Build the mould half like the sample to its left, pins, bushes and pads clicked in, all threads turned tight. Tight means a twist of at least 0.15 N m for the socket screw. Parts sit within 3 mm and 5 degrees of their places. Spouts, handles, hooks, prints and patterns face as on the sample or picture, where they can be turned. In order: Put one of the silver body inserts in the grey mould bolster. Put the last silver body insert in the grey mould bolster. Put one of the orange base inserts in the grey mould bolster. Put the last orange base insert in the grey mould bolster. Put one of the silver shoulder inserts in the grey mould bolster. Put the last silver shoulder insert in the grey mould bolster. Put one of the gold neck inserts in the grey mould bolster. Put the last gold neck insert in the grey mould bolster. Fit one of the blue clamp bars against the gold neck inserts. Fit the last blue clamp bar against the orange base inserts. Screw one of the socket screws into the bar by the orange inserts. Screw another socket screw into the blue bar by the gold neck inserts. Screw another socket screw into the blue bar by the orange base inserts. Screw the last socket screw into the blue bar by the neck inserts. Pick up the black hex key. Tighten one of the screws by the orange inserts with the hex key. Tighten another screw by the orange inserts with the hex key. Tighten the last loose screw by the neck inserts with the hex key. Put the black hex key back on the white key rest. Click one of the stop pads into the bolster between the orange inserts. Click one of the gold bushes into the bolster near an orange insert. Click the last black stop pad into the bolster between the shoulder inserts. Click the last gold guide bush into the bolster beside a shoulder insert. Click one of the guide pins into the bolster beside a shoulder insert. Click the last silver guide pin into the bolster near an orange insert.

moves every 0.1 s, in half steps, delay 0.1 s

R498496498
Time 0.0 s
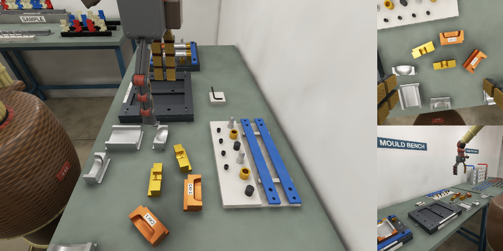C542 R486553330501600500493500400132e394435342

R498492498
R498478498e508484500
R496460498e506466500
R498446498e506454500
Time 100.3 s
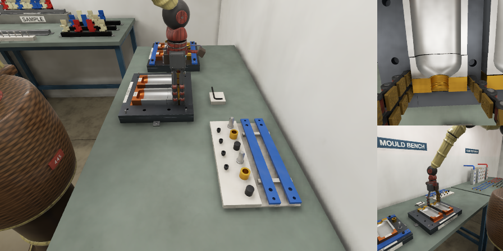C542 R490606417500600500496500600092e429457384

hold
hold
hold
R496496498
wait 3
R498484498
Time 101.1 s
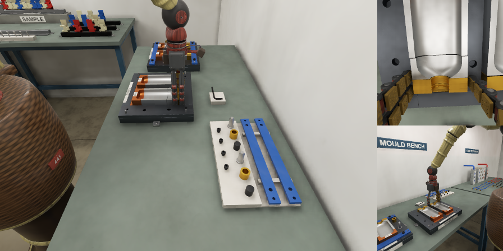C542 R489606417500600500496500600092e429457384

R498470498502500500460
R500452496502504500460
R502450490500512500460
R512462482500530500500
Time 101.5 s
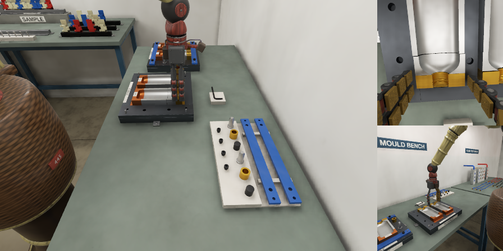C542 R490599416500600501500499600092e426452382

R522480474500552502500
R534494462500574502460
R544496454498592500460
R546496448498602500463
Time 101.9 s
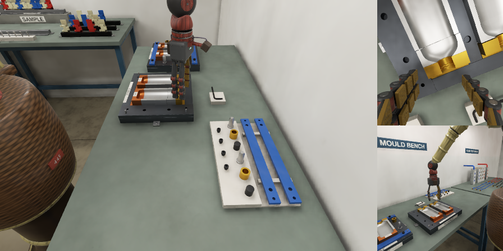C542 R496597409499600501547500588066e429453378

R544494448498604500500
R542496446498604500500
R544496448498604498500
R546496448498604498500
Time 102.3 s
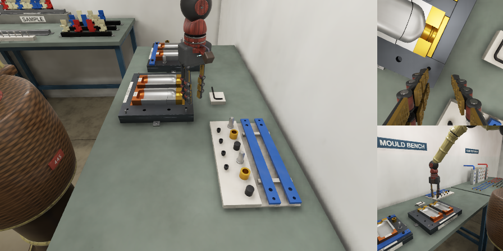C542 R506597399499600500594500534037e434455373

R546498448500606500500
R546498448500606500500
R546496446498604498500
R544494446498604498500
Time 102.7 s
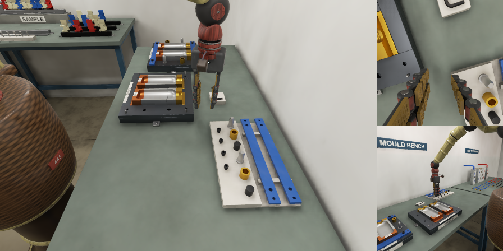C542 R514597390499600501595501469037e438457369

R544494448498606500500
R544496448500606500500
R546498448498604500500
R546498448498604500500
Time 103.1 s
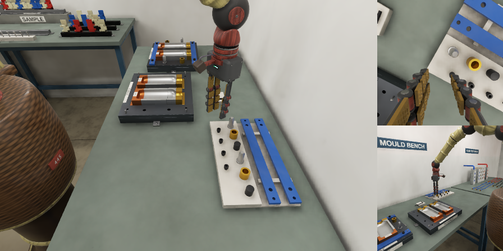C542 R525597378499600501541501409037e444462362

R546496448498606498500
R544496448500606498500
R544496448500606498500
R544496448500604500500
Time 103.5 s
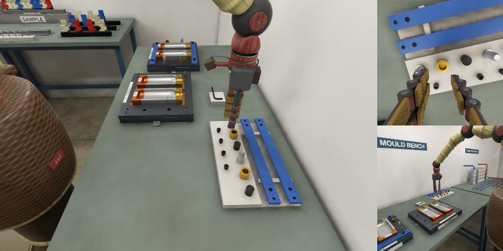C542 R535597367500600501468501405037e449467357

R546496448498604500500
R546496448498606500500
R544498448498604498500
R538498452500594498500
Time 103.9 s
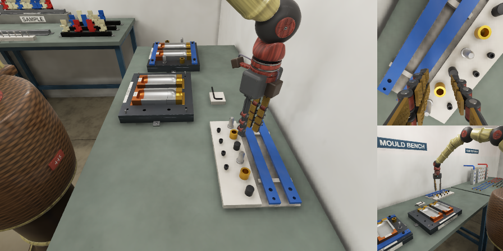C542 R544597358499600500417500444037e453471353

R532500460500580498500
R522506472500556498500
R514512482498536500500
R504508492
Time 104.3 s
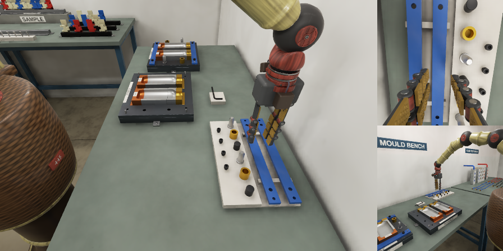C542 R550599350500600500400500494037e457478348

R500502496500506498500
R498496498500500498500
hold
R496496500
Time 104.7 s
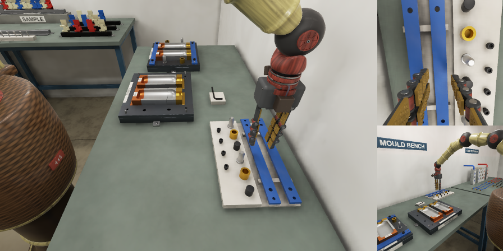C542 R550599350500600500400500496037e458479348

hold
hold
hold
R496502496
R496510496
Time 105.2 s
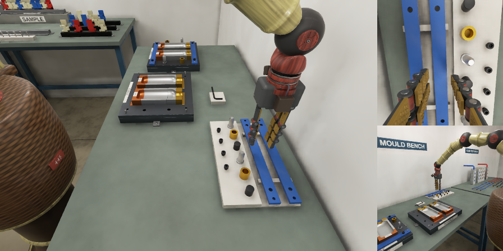C542 R551599350500600500400500496037e458479348

R498524494
R498532494
R498538496
R498534498
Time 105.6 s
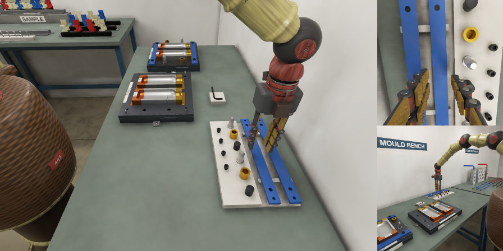C542 R550605349500600500400500496037e459483348

R496526498
R494514498
R498502498
hold
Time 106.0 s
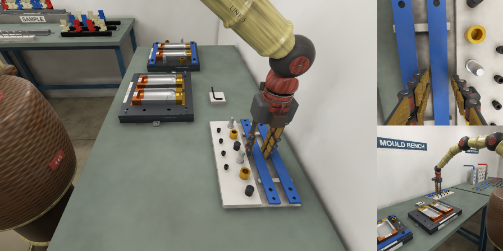C542 R550611349500600500400500496037e460486348

R498496498500500500463
hold
hold
hold
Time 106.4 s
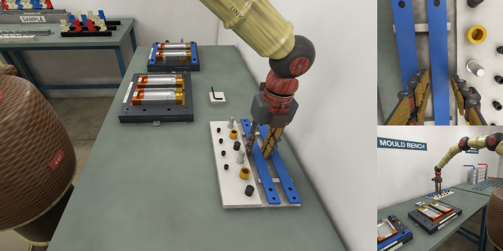C542 R551611349500600500400500496032e460486348

hold
hold
hold
hold
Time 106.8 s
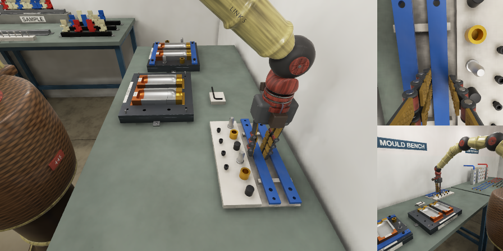C542 R551611349500600500400500496028e460486348

hold
hold
R496490498
R496482498
R498462498
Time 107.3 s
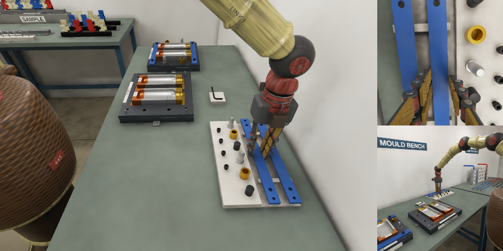C542 R550610349499600500400499496028e460485348

R500442500
R496432502
R490434508
R480450526
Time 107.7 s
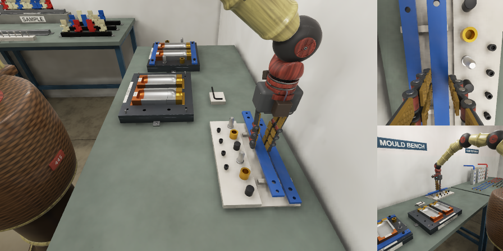C542 R550601350500600500400500496028e458480348

R466468548
R444486576500500500500
R430490596
R420492608
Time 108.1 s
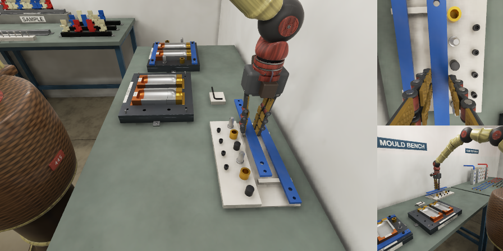C542 R542596362500600500400500496028e453472353

R418492610
R420492612
R420494612
R420494612
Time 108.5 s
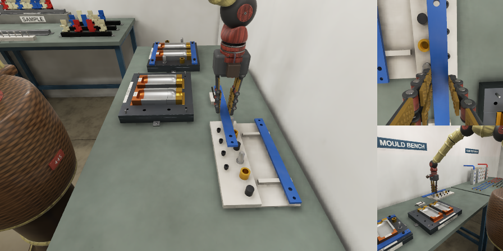C542 R526596385501600499400501496028e445463365

R418494612
R420492612
R420492612
R422492608
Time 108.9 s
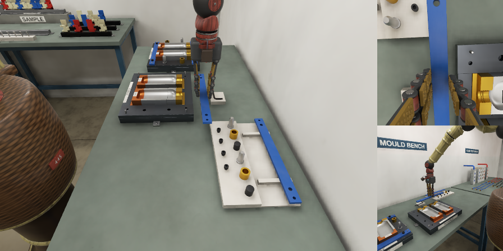C542 R510596409501600499400500496028e436458377

R428494600
R442498580
R458502558
R478506530
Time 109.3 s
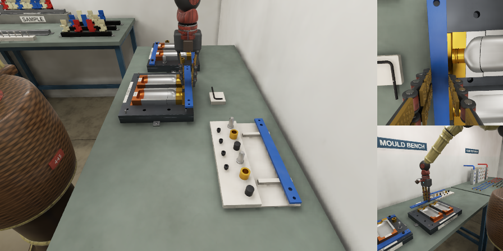C542 R497597429500600499400500496028e429457387

R490506510
R498502500
R498496498
hold
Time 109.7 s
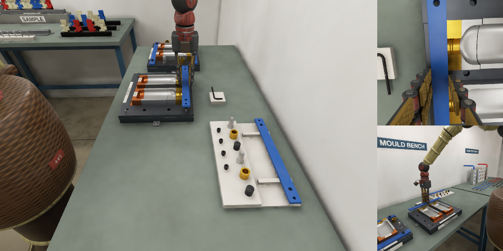C542 R496599431500600500400500496028e429458390

hold
hold
hold
R498498498
R498502496
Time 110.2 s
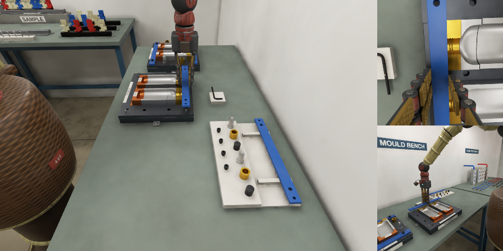C542 R495599431500600500400500496028e429458390

R498508496
R498512498
R498512498
R498510498
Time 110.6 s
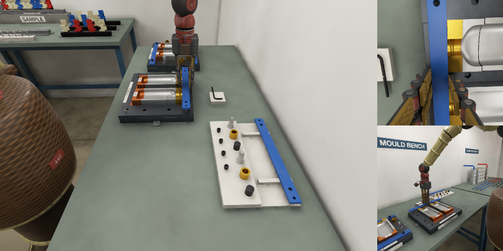C542 R495602431500600500400500496028e430460391

R498506498
R496506498
R498504498
R498502498
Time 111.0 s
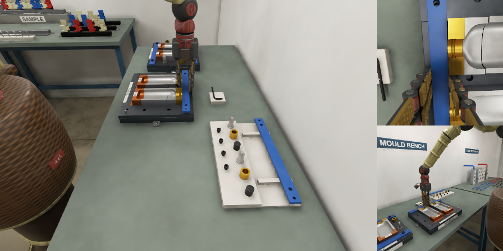C542 R495605431500600500400500496028e431462391

hold
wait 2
R498498498500500500510
R498498498500500500507
hold
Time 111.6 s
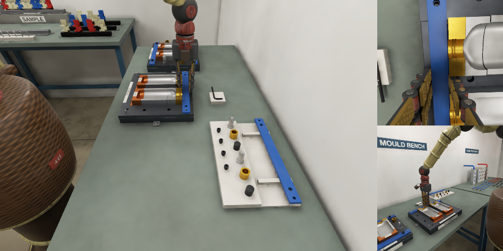C542 R495606431500600500400500496028e431462391

hold
hold
hold
R496496498
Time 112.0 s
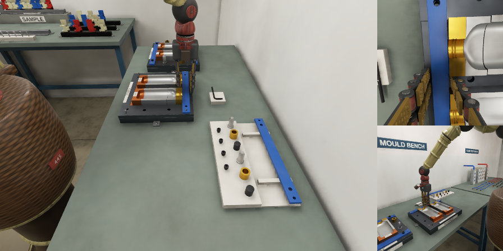C542 R496606431500600500400500496035e431463392

hold
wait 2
R498484498
R498470498500500498503
R500450496500498498500
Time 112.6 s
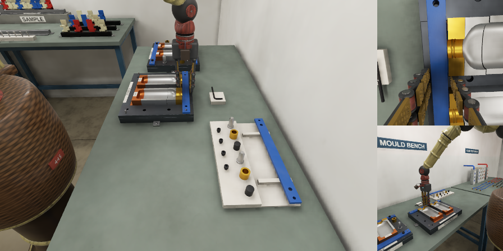C542 R496604431500600500400500496035e430461391

R502444490500492500500
R518454476502474500500
R532476458500456502500
R554490436500432500500
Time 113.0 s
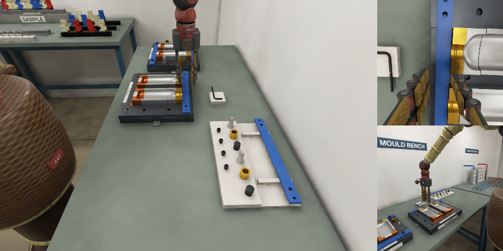C542 R499596427500600500402500479038e430457387

R568496420500412500500
R574496410500400500500
R574496406500396500500
R574496406500394500500
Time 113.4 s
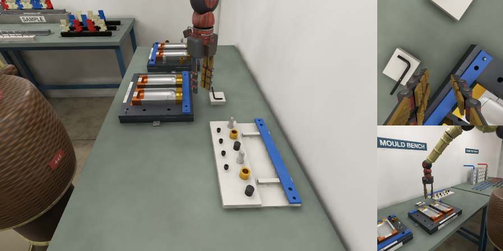C542 R514595410500600501436500423038e437460378

R576496406500394498500
R578496408500394498500
R576496406500394498500
R576496406500394498500
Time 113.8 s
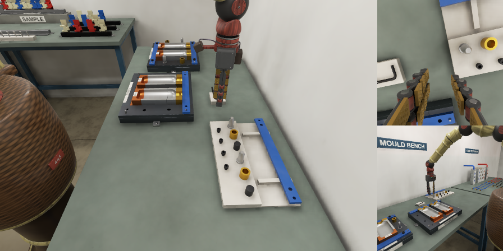C542 R528595393500600501496501400038e444464371

R576496406500394498500
R576496406500394498500
R576496406500394498500
R576496406500394498500
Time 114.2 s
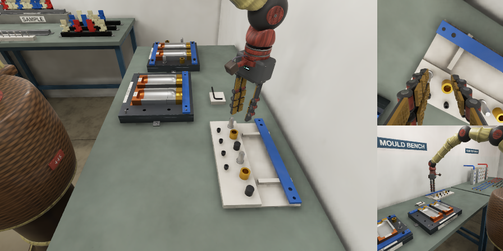C542 R546595371499600501572501430038e454474359

R574498408500396498500
R566504418500406498500
R554512432500422498500
R536516454500446498500
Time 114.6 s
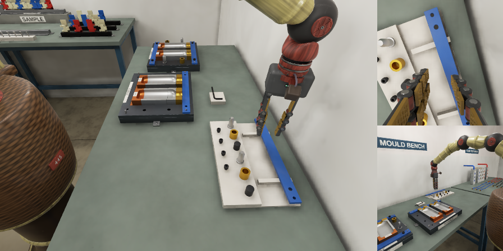C542 R560597354499600501599501489038e462487350

R520516472498468496500
R508508488498484496500
R498500496
hold
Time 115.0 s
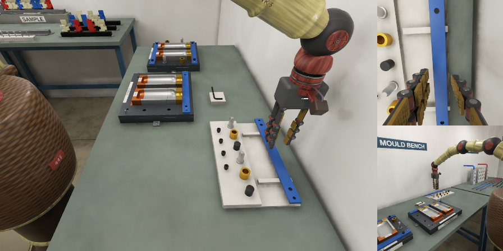C542 R563599351500600500600500505038e464492348

hold
hold
R498502498
R498510498
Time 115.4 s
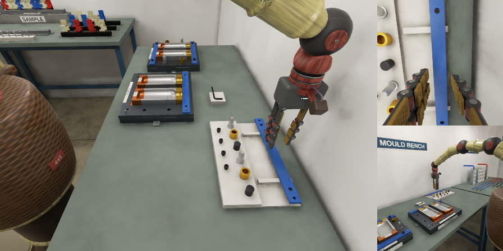C542 R563600351500600500600500504038e464492348

R496522498
R496532498
R496538498
R496536498
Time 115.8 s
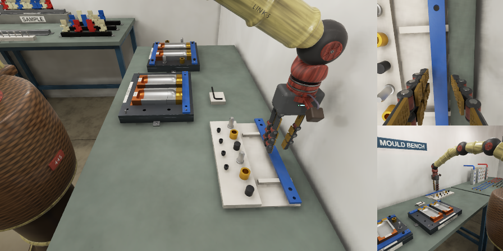C542 R563606351500600500600500504038e465496348

R496524498
R496514498
hold
hold
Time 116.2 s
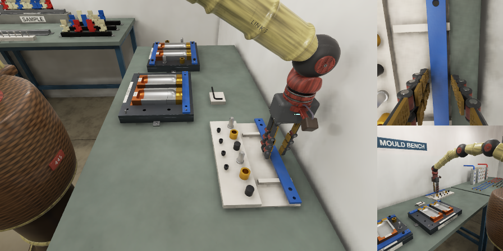C542 R563611350500600500600500504038e466498348

hold
R496496498500500500462
hold
hold
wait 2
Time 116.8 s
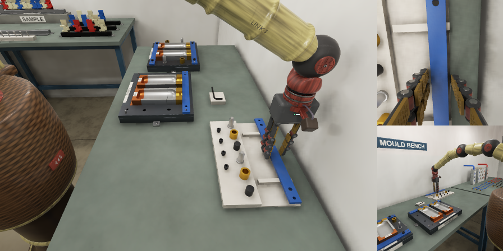C542 R563611350500600500600500504036e466499348

hold
hold
hold
hold
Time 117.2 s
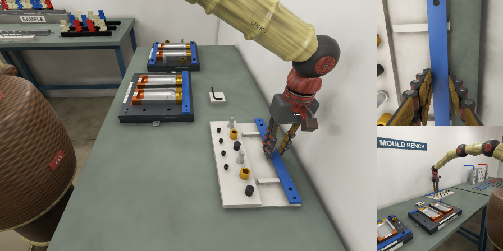C542 R563611350500600500600500504028e466499348

hold
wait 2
R498490500
R498480500
R498460498
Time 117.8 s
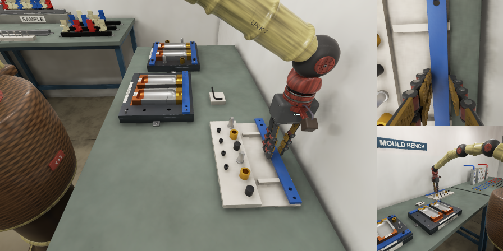C542 R563611350500600500600500504028e466499349

R496440498
R492428500
R484432504
R468450516
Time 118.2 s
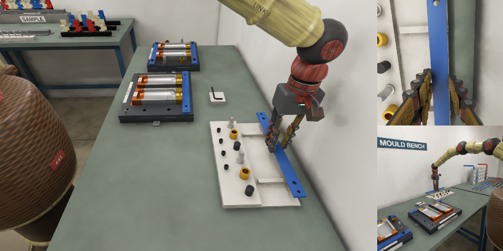C542 R563600351500600500600500504028e463489349

R446472532
R416488550
R396490562
R382490572
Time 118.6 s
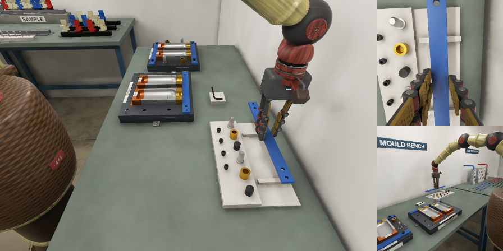C542 R550596359501600500600499504028e454474354

R378490574
R378492572
R378494572
R378494572
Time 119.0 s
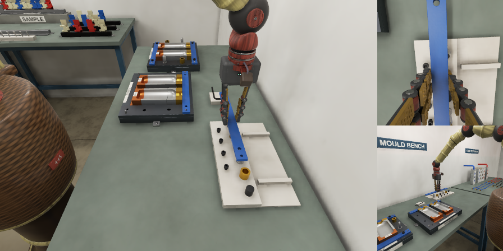C542 R526596374501600499600499504028e441459362

R378494574
R378494574
R378494574
R380494574
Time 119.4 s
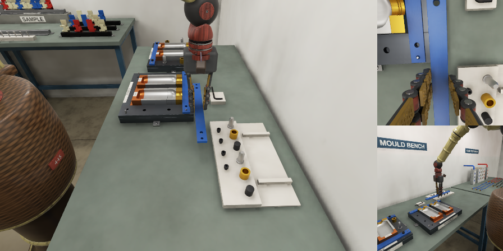C542 R501596390501600500600499504028e428450370

R380494574
R380494574
R378494574
R378494574
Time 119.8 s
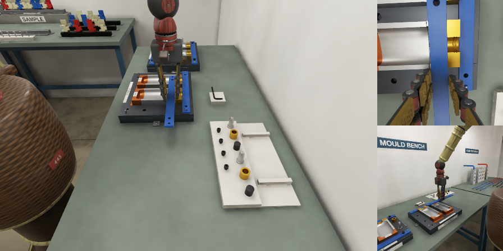C542 R477596406501600500600499504028e416444377

R378494572
R384494572
R392494568
R410498554
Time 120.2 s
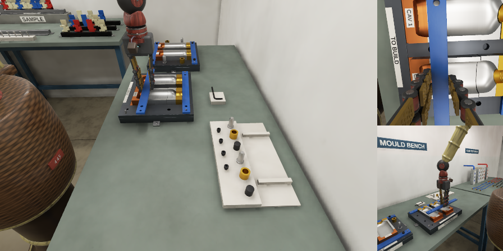C542 R453596421501600500600499504028e404441385

R434502540
R462508522
R484508510
R496504502
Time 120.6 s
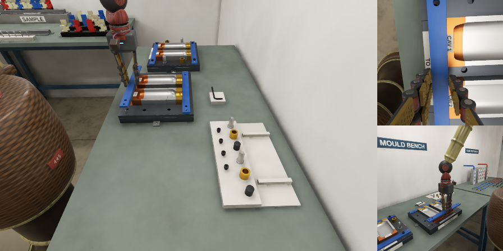C542 R441598429500600500600500504028e400441388

hold
hold
hold
hold
